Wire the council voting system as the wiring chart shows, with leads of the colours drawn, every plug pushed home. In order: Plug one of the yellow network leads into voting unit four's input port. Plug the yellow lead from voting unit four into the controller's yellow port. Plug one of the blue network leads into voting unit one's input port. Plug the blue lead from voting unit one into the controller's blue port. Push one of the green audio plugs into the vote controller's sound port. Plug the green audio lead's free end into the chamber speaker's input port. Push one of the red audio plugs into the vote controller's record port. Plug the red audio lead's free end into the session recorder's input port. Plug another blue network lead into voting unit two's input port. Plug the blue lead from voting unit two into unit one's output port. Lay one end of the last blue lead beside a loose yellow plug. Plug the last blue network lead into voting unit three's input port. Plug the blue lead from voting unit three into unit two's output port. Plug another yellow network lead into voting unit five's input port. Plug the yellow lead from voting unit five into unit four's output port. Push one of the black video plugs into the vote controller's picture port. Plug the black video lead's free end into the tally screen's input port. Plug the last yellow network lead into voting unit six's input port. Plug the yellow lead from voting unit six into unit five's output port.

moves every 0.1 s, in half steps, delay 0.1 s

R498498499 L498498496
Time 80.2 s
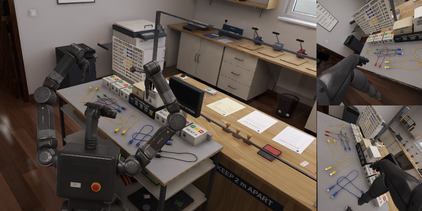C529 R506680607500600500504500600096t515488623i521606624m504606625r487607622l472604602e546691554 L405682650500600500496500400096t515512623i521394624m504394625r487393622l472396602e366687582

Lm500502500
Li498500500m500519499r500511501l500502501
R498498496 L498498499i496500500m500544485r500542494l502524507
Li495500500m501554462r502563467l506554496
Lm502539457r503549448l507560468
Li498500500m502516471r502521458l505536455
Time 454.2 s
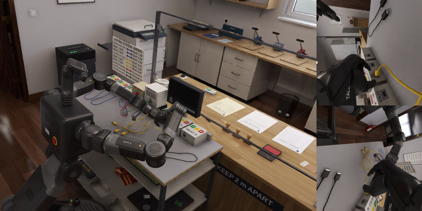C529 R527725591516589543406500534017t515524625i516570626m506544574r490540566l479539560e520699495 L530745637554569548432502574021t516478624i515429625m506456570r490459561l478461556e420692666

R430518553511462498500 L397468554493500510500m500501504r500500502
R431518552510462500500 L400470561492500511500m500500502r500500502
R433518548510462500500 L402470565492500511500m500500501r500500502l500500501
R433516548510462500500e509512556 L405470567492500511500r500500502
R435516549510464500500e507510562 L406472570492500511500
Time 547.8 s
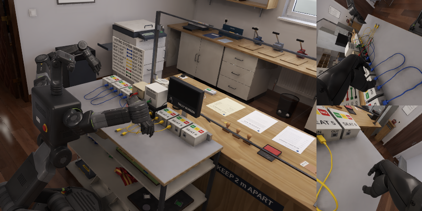C529 R509749597499600499585500447021t515521624i515572626m506543574r490540566l479539559e497674538 L403715741525594523432500574020t515478625i515429626m506457574r490460566l479461559e319689706

R492508480503514500500e499500494
R494504488501508498500
hold
R500498497
hold
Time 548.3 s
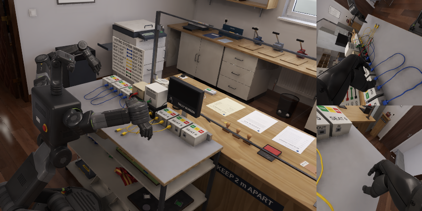C529 R508750595500600500581500441021t515521624i515572626m506543574r490540566l479539559e497674537 L403715741525594523432500574020t515478625i515429626m506457574r490460566l479461559e319689706

hold
B499503500
B494513500
B488526500
B483539500
B479548501
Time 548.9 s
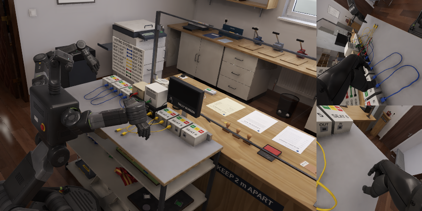C529 R496750600500600500581500441021t515521624i515572626m506543574r490540566l479539559e488674542 L392715746525594524432499574020t515478625i515429626m506457574r490460566l479461559e309689710

B476555501
B476554500
B478550500
B482542500
B487531500
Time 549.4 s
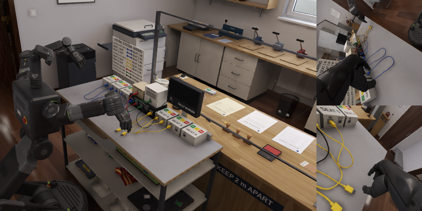C529 R471750611501600500581499441021t515521624i515572626m506543574r490540566l479539559e461674554 L366715758525594523432500574020t515478625i515429626m506457574r490460566l479461559e283689722

B493517500
hold
hold
hold
hold
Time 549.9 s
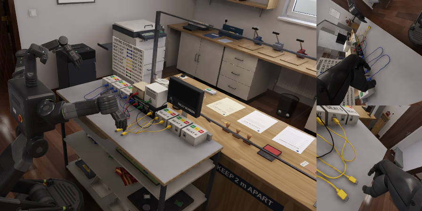C529 R468751612500600500581500441021t515521624i515572626m506543574r490540566l479539559e457675555 L364715759525594524432499574020t515478625i515429626m506457574r490460566l479461559e279689724

hold
hold
hold
hold
hold
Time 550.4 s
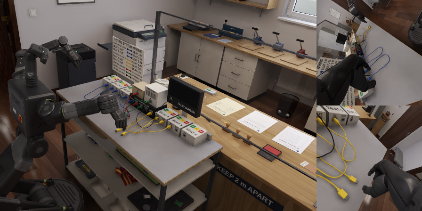C529 R467750613500600500581500441021t515521624i515572626m506543574r490540566l479539559e457674556 L363715760525594523432500574020t515478625i515429626m506457574r490460566l479461559e278689724

R505510506500502500500t500502500i500498500
R510524517t500508499i500493499m500500499r500500499
R516540529500504500500t500502500i500498500m500501500r499500500
R518546533502506501500t500508499i500493499m500500499r500500499l500500499
R516546526502506501500t500498500i500501500m500500501r500500501l500500501
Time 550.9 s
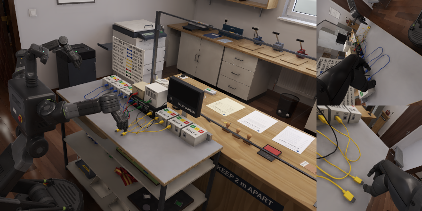C529 R470757618500600500579500439014t515527624i516567625m506543573r490540566l479540559e459678563 L363715760525594523432500574020t515478625i515429626m506457574r490460566l479461559e279689724

R510540517m500500501
R505530506e507526515
R502520501e507526505
R500510497i499501500e505520496
hold
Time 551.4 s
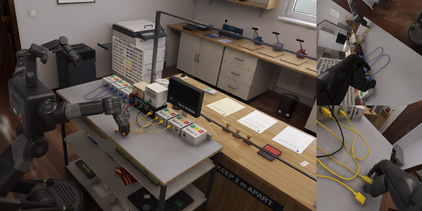C529 R472765621500600500578500438017t515524624i515569625m506543574r490540567l479539560e460684566 L363715759525594523432500574020t515478625i515429626m506457574r490460566l479461559e278689724

hold
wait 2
Rt500504500i500496500
hold
Rt500504500i500496500
Rt500503500i500496500
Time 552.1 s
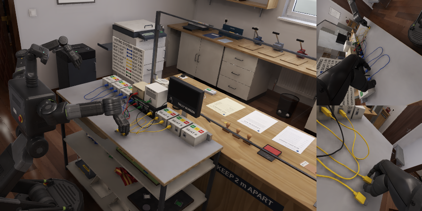C529 R472765621500600500578500438012t515528624i515566625m506543574r490540567l479539560e460684566 L363715759525594523432500574020t515478625i515429626m506457574r490460566l479461559e279689724

Rt500503500i501496500
Rt500503500i501495500
Rt500503500i501495500
Rt500503500i500495500
Rt499503500i500495500
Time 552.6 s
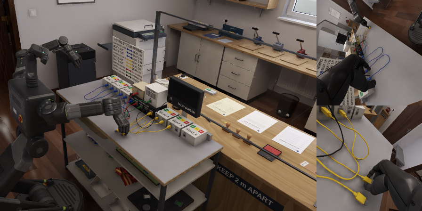C529 R472765621500600500578500438005t515532624i516561626m506543574r490540567l479539560e460684566 L363715759525594523432500574020t515478625i515429626m506457574r490460566l479461559e279689724

Rt500502499i500495498r500500499
Rt501510497i502489496m500500498r500500497l500500498
R500500497t502518494i503483493m500500497
Rt502520493i503482493m500500497r500500497l501500497
Rm500500497r500500497
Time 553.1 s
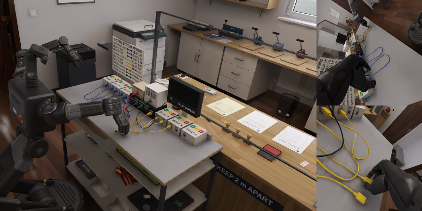C529 R472765621500600500578500438003t515533624i516559625m506544572r490540564l479540558e460684566 L363715760525594523432500574020t515478625i515429626m506457574r490460566l479461559e279689724

Ri503482493m500500497r500500497l501501498
Rm500500497r500500497l500500498
R503498502m500500497r500500497l500500498
R510496510
R516488519m500500497r500501497l500501498
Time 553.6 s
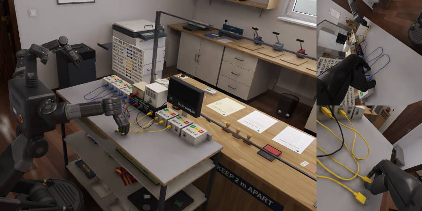C529 R472765622500600500578500438003t515534624i516559625m507544567r490540560l479540554e460684567 L363715759525594523432500574020t515478625i515429626m506457574r490460566l479461559e278689724

R523476526
R523462526m500500497l500501498
R516450519
R507454507m500501498r499501499l500501498
R503466502501500498500
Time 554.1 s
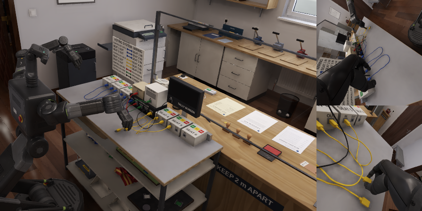C529 R477757627500600500578500438003t515534624i516559625m507544564r490541557l478541552e459681569 L363715760525594523432500574020t515478625i515429626m506457574r490460566l479461559e278689724

R503480500
Rr500502499
hold
hold
hold
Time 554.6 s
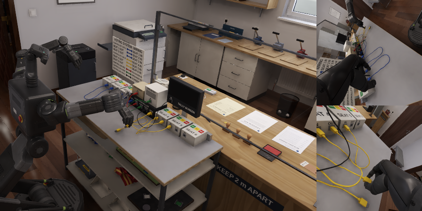C529 R477754628500600500578500438003t515534624i516559625m507545563r490543556l478542551e459680569 L363715760525594523432500574020t515478625i515429626m506457574r490460566l479461559e278689724

R492504484e499496494
R484508467
R477514449
R474518437500498500500
R480518429500488500500
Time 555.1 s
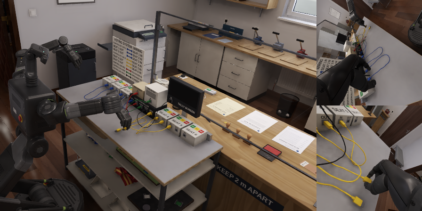C529 R473756619500600500579500438003t515534624i516559625m507545563r490543556l478542550e459681562 L363715760525594523432500574020t515478625i515429626m506457574r490460566l479461559e278689724

R492516425500474500500
R507512429502466501500e488530396
R521508436500464500500e484536392
R531504443500462500500e476542397
R537500448500462500500e470550397
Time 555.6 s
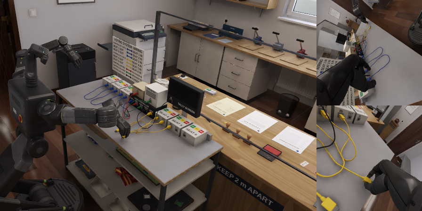C529 R476759603500600501592500462003t515534624i516559625m507545563r490543556l478542550e456688537 L363715759525594523432500574020t515478625i515429626m506457574r490460566l479461559e279689724

R538500454500462500500e464552403 L498498499
R541498456501462498500e460544415
R539500459501462498500e457538423
R541496460503462500500
R542498461502462501500
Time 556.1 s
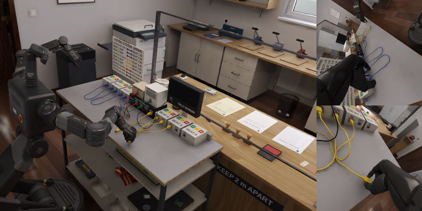C529 R486760592499600501600501494003t515534624i516559625m507545563r490543556l478542550e446699516 L363715759525594523432500574020t515478625i515429626m506457574r490460566l479461559e278689724

R542498461501462498500
R543498464501462498500
R543496464501462498500
R546496464500462500500
R547496465500464500500
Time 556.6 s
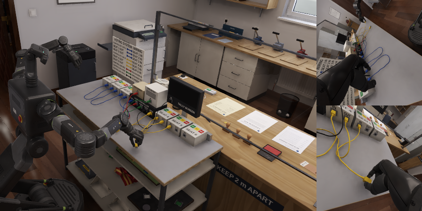C529 R497759583499600502596501528003t515534624i516559625m507545563r490543556l478542550e437705505 L363715759525594523432500574020t515478625i515429626m506457574r490460566l479461559e279689724

R550498464503464500500
R552498461503462500500
R556502456500462500500
R556506459500464500500
R544516470501474498500
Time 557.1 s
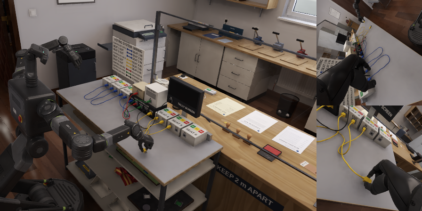C529 R510760573497600502583501556003t515534624i516559625m507545563r490543556l478542550e436705504 L363715759525594523432500574020t515478625i515429626m506457574r490460566l479461559e278689724

R528524481
R511522491
R502514497
R498506499
R499500502
